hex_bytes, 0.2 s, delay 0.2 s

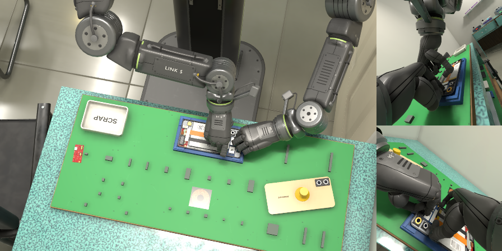R 53 1422 456, 13 99 -3, -19 0 -98, 21, tips 13 16 90, 14 63 91, 5 37 62, -8 33 55, -18 33 50. L 78 1428 459, -51 86 -5, 82 51 27, 0, tips 17 -37 67, 14 -42 105, 5 -36 63, -8 -34 55, -19 -33 50. Base. Camera 1462, -3 94 33, 100 3 0

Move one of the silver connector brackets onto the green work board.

7FE8048458047FC7E4BBC800800800800800800800800800800800800800800800800800800800800800FFF8008008007FF7ED802800800800800800800800800800800800800
